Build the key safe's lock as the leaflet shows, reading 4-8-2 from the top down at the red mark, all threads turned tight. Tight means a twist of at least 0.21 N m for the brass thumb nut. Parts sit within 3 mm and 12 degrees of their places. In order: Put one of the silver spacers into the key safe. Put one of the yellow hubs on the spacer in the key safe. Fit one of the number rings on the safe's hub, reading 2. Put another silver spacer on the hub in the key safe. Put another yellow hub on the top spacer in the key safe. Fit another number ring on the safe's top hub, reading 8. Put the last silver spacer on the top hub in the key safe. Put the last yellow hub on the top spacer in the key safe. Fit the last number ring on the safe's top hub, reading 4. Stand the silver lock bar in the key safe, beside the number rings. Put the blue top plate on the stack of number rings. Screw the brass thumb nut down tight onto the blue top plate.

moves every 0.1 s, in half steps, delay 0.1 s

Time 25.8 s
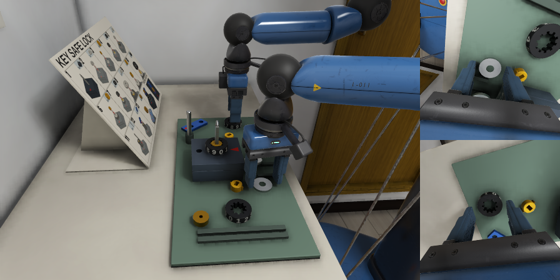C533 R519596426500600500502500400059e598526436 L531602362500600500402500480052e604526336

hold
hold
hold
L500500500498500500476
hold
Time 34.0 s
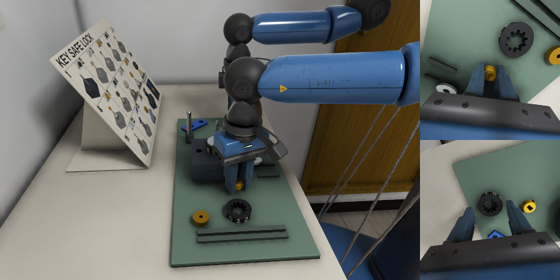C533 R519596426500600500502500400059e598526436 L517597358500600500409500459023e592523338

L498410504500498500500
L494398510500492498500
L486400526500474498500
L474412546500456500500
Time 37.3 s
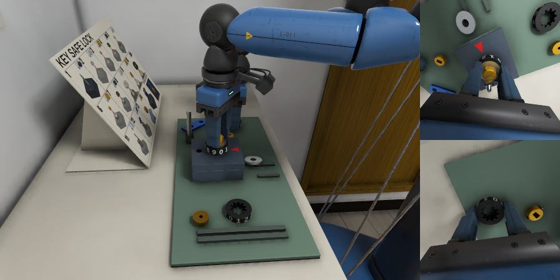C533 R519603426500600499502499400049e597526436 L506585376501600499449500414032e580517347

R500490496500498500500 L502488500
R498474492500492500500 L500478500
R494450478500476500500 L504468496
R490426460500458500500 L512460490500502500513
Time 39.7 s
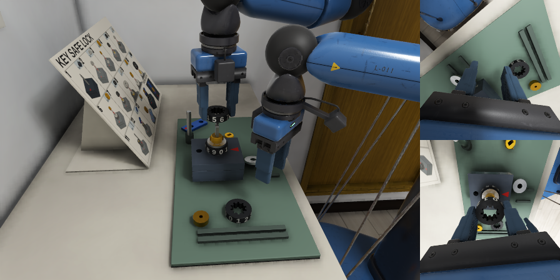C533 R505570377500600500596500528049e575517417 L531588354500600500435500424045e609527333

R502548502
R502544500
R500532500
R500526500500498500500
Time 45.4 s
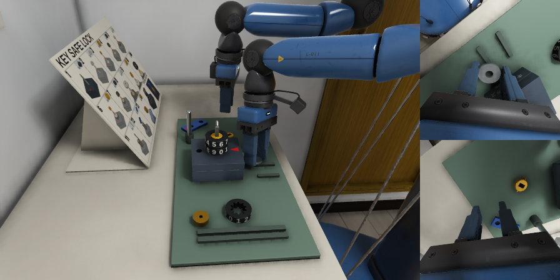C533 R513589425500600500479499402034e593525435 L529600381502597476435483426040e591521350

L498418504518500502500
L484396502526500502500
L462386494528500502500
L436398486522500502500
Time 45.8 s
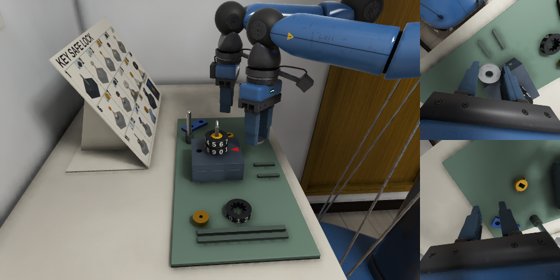C533 R513589425500600499479499402034e593525435 L525577381500600494435496424040e594523345

L412424478512500500500
L414462478
L438498484502500500500
L468512490
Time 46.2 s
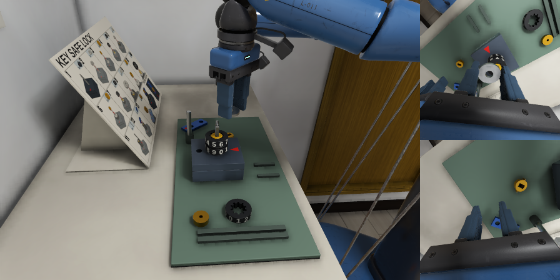C533 R513590425500600500479500402034e593525435 L510568377501600500435500424040e582518346

L490506496
hold
hold
hold
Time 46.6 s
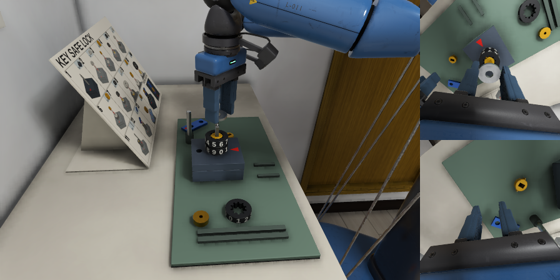C533 R513589425500600500479500402034e593525435 L507569376500600500435500424040e581517346

hold
hold
L500502500
L500500500
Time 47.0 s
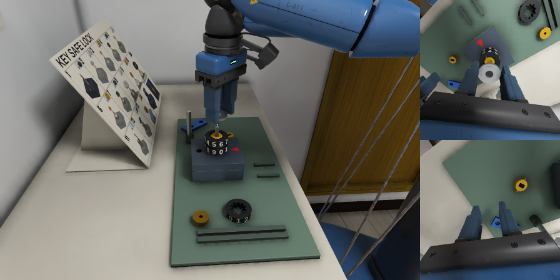C533 R513590425500600500479500402034e593525435 L507569376500600500435500424040e581517346

hold
hold
hold
L500516500
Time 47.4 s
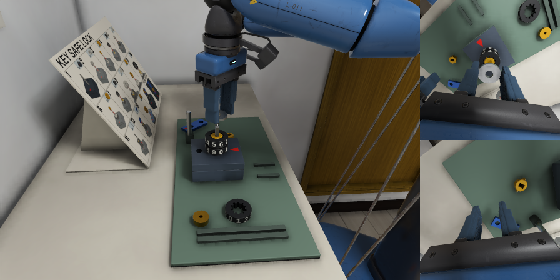C533 R513589425500600500479500402034e593525435 L507569376500600500435500424040e581517346

L500530500
L502532500
L502530500
L502534500
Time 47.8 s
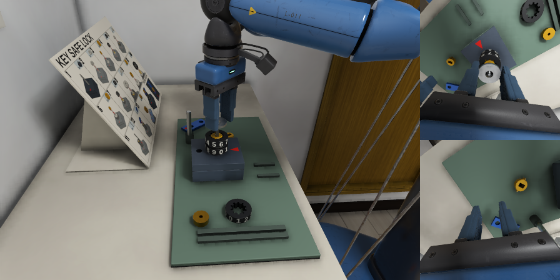C533 R513589425500600500479500402034e593525435 L507575376500600500435500424040e581517346

L500532500
L500520500
hold
L500500500
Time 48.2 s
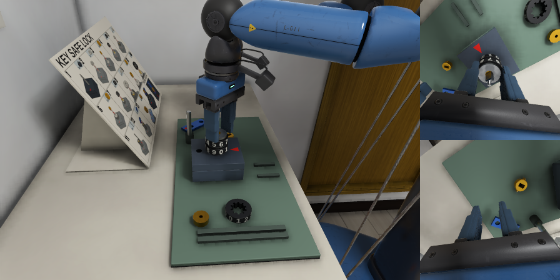C533 R513589425500600500479500402034e593525435 L507581376500600500435500424040e581517346

hold
L500500500500500500510
hold
hold
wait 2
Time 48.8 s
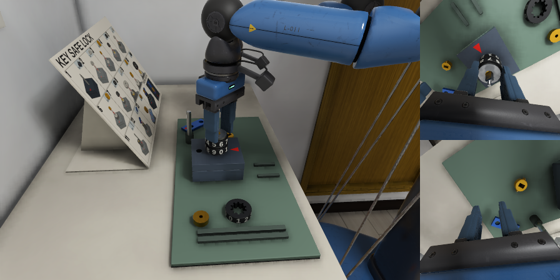C533 R513589425500600500479500402034e593525435 L507581376500600500435500424050e581517346

hold
R500500498 L500496500
R502504484 L500484500
R502510466 L502470494500502500510
R504520442 L508466474500506500500
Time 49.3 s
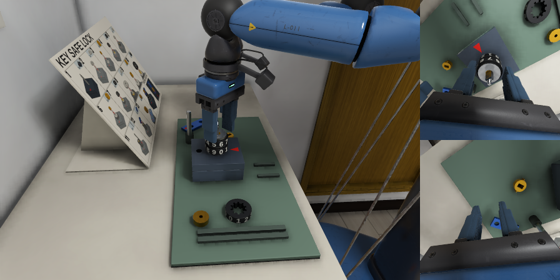C533 R514590423500600500479500402034e592525435 L507578376500600500435500424050e581518346

R506526424502502500500 L512474452500510500500
R506522434 L520510422500516500500
R504514456 L526552398500522500500
R502506478 L528582394500522500500
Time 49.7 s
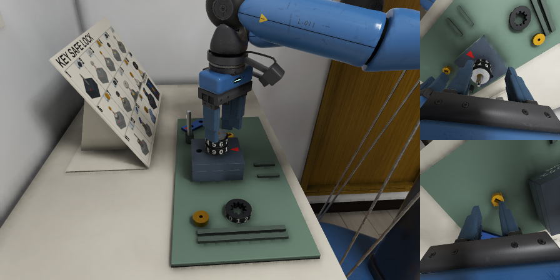C533 R514595409500600501478501403034e590525431 L510578363500600500428500431060e589522338

L526590404498520500500
L520570432498514500500
L512544460498508500500
L506520480
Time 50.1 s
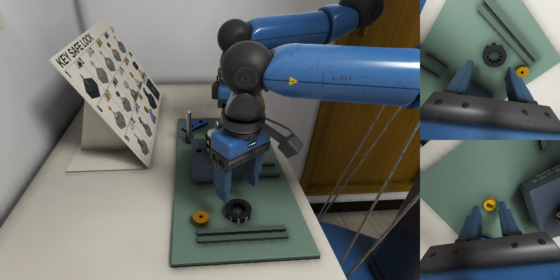C533 R515596407500600501478501403034e590525431 L515594344500600500419501441060e594524333

L502506494500502500500
hold
hold
hold
hold
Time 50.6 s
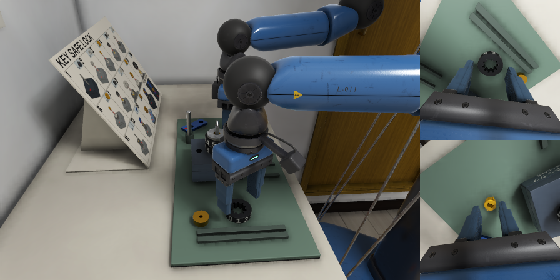C533 R515596407500600500478500402034e590525431 L516596343500600500418500442060e594524333

L500498500
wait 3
R502510498
R502520498
R500526500
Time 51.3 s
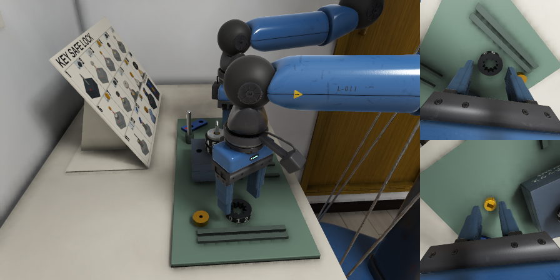C533 R515597407500600500478501403034e590525431 L516596343500600500418500442060e594524333

R500526500
R500520500
R500512500
L502498500
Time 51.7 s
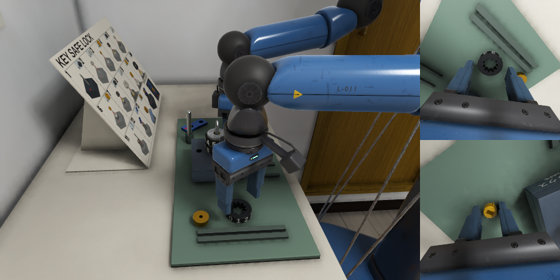C533 R515602407500600500478500403034e589524430 L516596343500600500418500442060e594524333

hold
hold
L500500500
R500500500498502500476
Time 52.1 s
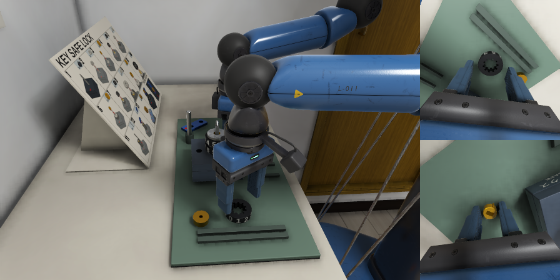C533 R515603407500600500478500403034e589524430 L516596343500600500418500442060e594524333

hold
R500500500500500500500
hold
hold
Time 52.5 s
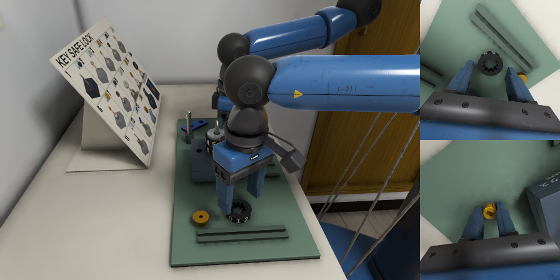C533 R515603407500600500477500403023e589524430 L516596343500600500418500442060e594524333

hold
R502496500
R502486500
R500472498500498500500
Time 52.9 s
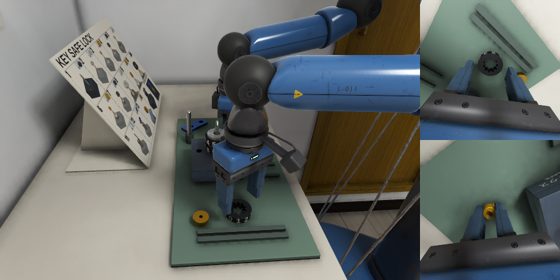C533 R515601407500600500477500403023e589524431 L516596343500600500418500442060e594524333

R496446492500492500500
R494420480500482500500
R488402456500462500500
R480394434502442498500
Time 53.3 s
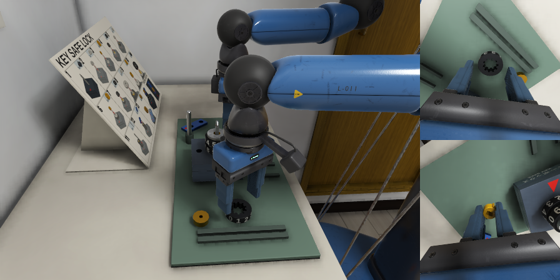C533 R513582400499600500499500400023e589524429 L516596343500600500418500442060e594524333

R472402414502426498500
R468420404500418500500
R472448416500426500500
R480474436500442500500
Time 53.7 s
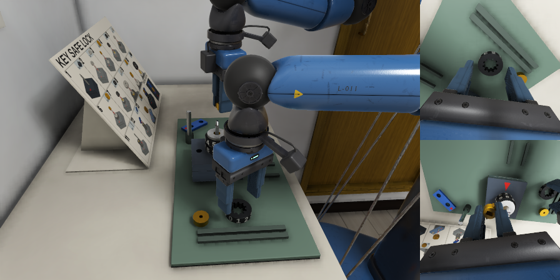C533 R506567381500600501554501416023e578519420 L516596343500600500418500442060e594524333

R488498460498464500500
R496514482498484500500
R500512496
R500504500
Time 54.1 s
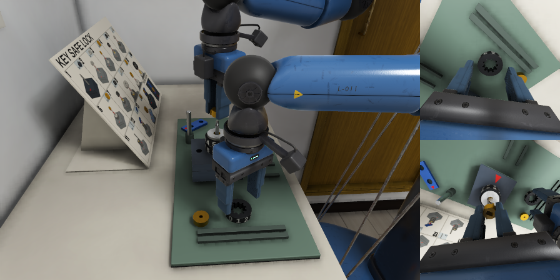C533 R505569377500600500563500423023e575517417 L516596343500600500418500442060e594524333

R500500500500500500500
R500500500
R500502500 L500502500
R500510500 L500508500500500502500
R500520500 L500516498
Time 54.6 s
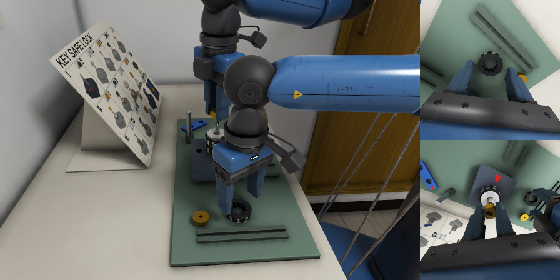C533 R505569377500600500564500423023e575517417 L516596343500600500418500442060e594524333

R500528500 L500526498
R502530500 L500528500
R500532500 L500522500
R500532500 L500512500
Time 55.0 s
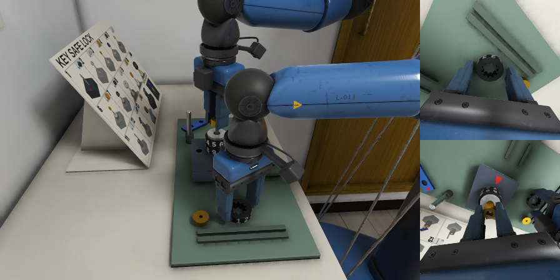C533 R505576377500600500563500423023e575517417 L516602342500600500418500442060e593523333

R500518500 L500504500
hold
R500500500
hold
R500500500500500500510 L500500500500500500476
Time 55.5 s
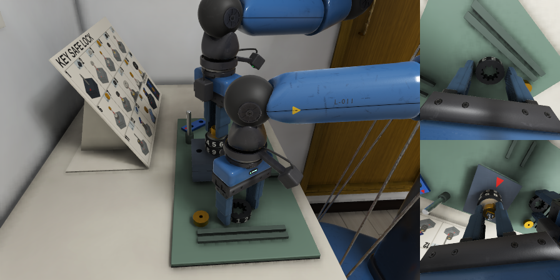C533 R505579377500600500563500423023e575517417 L516603342500600500418500442060e593523333

R500500500500500500509
hold
hold
hold
hold
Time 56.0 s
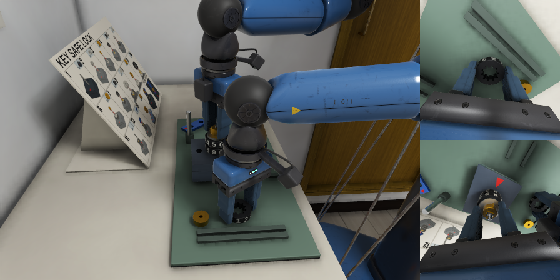C533 R505579377500600500563500423032e575517417 L516603342500600500418500442049e593523333

R502496500
R502486500
R500474500
R500458500
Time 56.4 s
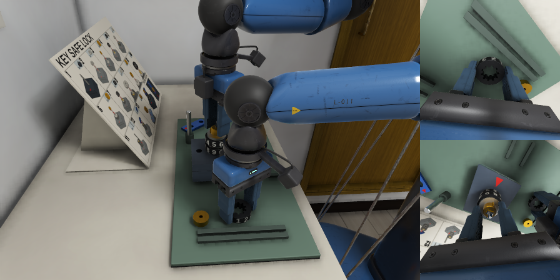C533 R505576377500600500563500423032e575517417 L516603342500600500418500442049e593523333

R498444502500500500490 L500496500
R494454510 L500486500
R488472524500498500500 L500472504
R478488546 L496446520500502500500
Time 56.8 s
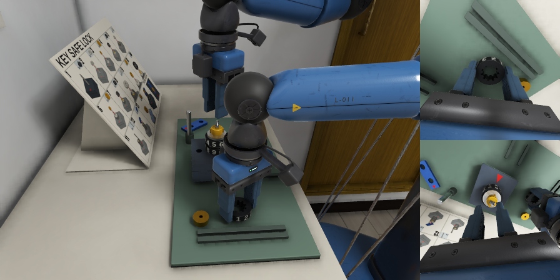C533 R504567380500600500564500423022e574517417 L516600343499600500418500442049e594524333

R466496566500498500500 L490422538500506500500
R456500582500498500500 L482404564500510500500
R450502590500496500500 L476396586500512498500
R454506586 L472402598500514498500
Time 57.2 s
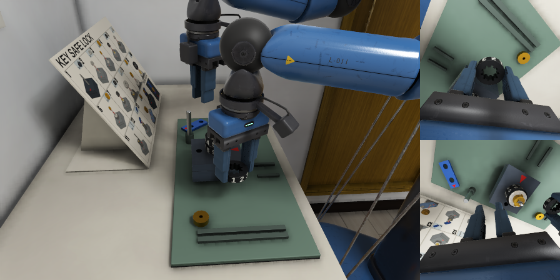C533 R493567399500600500566500425022e570516423 L511577359499600500414499449049e590522337

R462510574500498500500 L470418600500514500500
R474516552 L474446586500512500500
R484520530502498500500 L482472566500510500500
R494514512 L490498538502506500500
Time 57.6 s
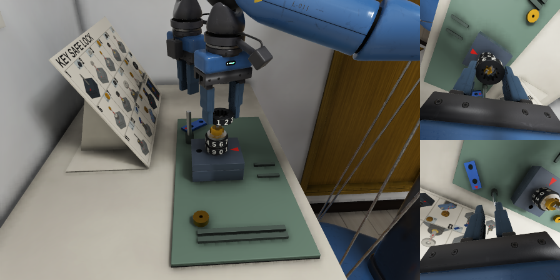C533 R488571410501600500567500426022e566514427 L506567376499600499410499457049e581517346

L496514516502502500500
L500512504
hold
L500500500
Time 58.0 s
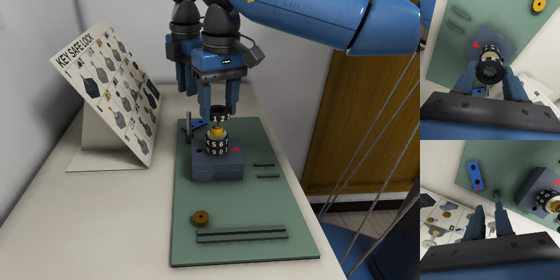C533 R488571409500600500567500426022e566514427 L506569377499600500410500457049e580517347

hold
L500502500
L500514500500502500500
L500526500
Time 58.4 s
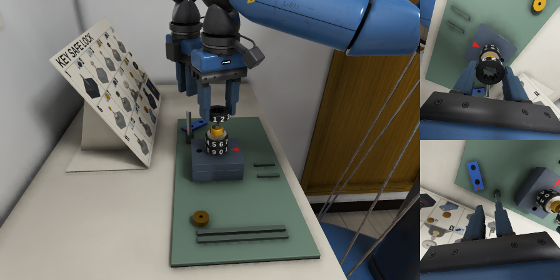C533 R488571409500600500567500426022e566514427 L506570377500600500409500458049e580517347

L500532500
L500532500
L500528500
L500524500
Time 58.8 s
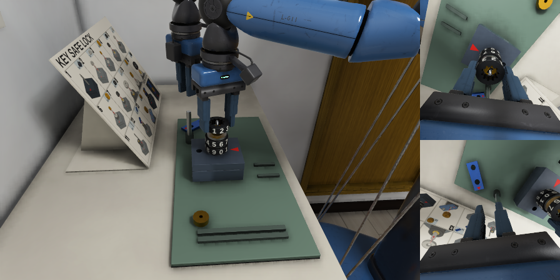C533 R488571409500600500567500426022e566514427 L506577377500600500409500458049e580517347

L500514500
hold
hold
L502500500500500500510
L502500500500500500509
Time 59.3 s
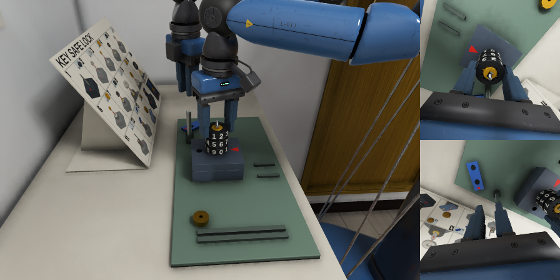C533 R488571409500600500567500426022e566514427 L506579377499600500409500458049e580517347

hold
L500500500
L500498500
L500486500
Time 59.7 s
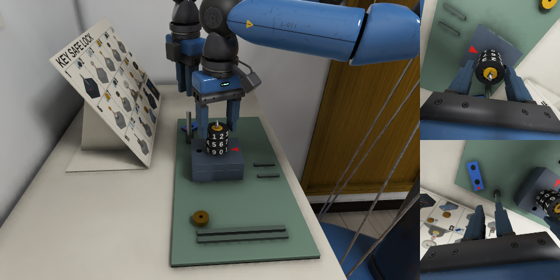C533 R488571409500600500567500426022e566514427 L506579377500600500409500458058e580517347

R500500498 L500470498500498500500
R502510488 L498452490500492500500
R502522478 L496442480500480500481
R502528474 L494456458500460500500
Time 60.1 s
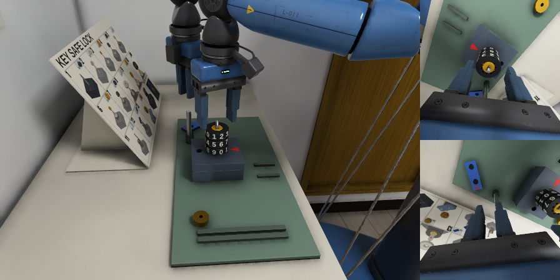C533 R488573407500600500567500426022e566514426 L505569375499600500413499451058e580517346

R502526476 L490480434500438500500
R500514484 L486508416500422498500
L482532404500412498500
L482562402500408500500
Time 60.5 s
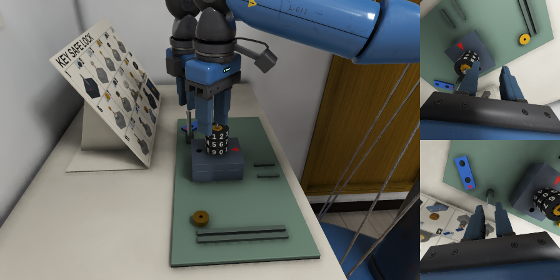C533 R488577403500600500567500426022e565514425 L502570357500600500453500412039e580518339

L482586406500412500500
L486594420500424500500
L488588438498440500500
L492564462498464502500
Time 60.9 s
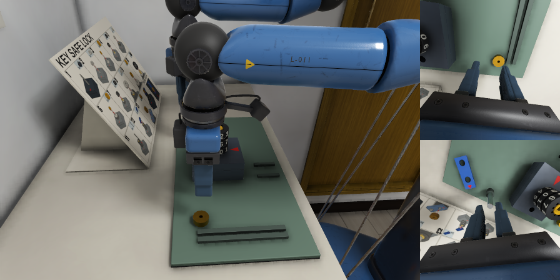C533 R488577403500600500567500426022e565514425 L499590339501600500510500401039e577517333

L498540482500484502500
L500518494500494502500
hold
hold
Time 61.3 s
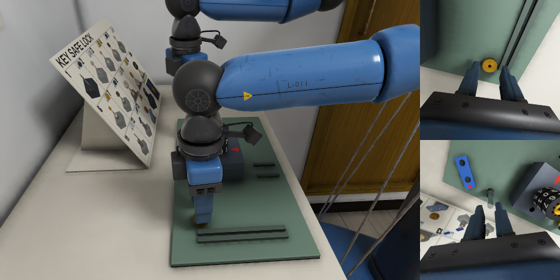C533 R488577404500600500567500426022e565514425 L498596337500600500518500402039e576516333

hold
R500508500
R502518500
R502524500
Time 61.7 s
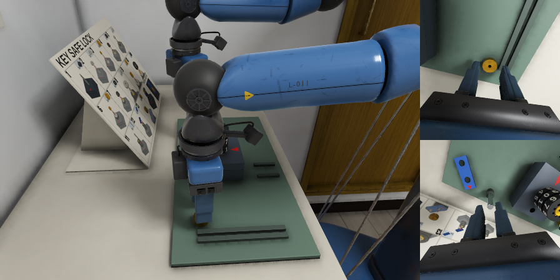C533 R489579403500600500567500426022e565514425 L498595337500600500518500402039e576516333

R500526500
R500518500
R500510500
hold
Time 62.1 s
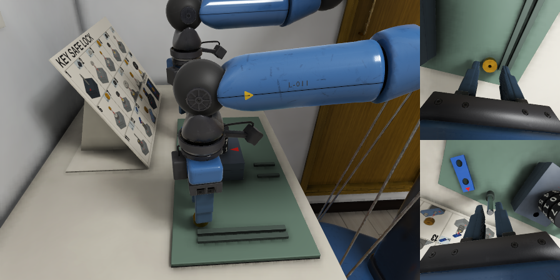C533 R488583403500600500567500426022e565513425 L498595337500600500518500402039e576516333

R500502500
hold
hold
R502498500
hold
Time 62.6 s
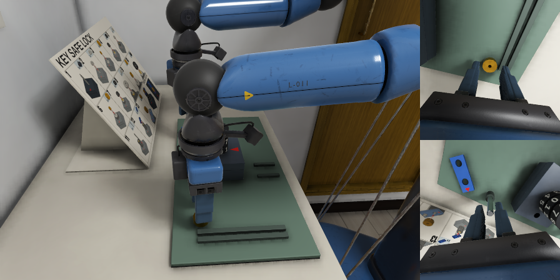C533 R488583403500600500567500426022e565513425 L498595337500600500518500402039e576516333

R500500500498500500478
hold
hold
hold
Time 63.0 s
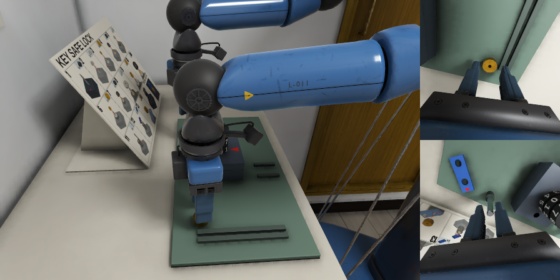C533 R488584403500600499567499426022e565513425 L498595337500600500518500402039e576516333

hold
hold
R502492500
R502480500
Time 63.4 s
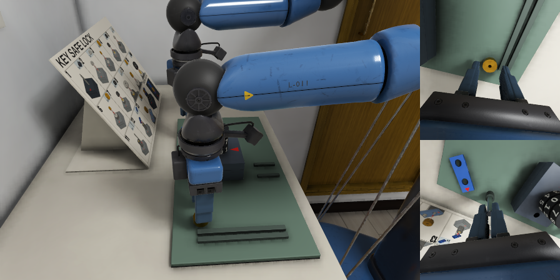C533 R488583404500600499567499426011e565514425 L498595337500600500518500402039e576516333

R500460500
R500434500
R502414492
R506404482502496500500
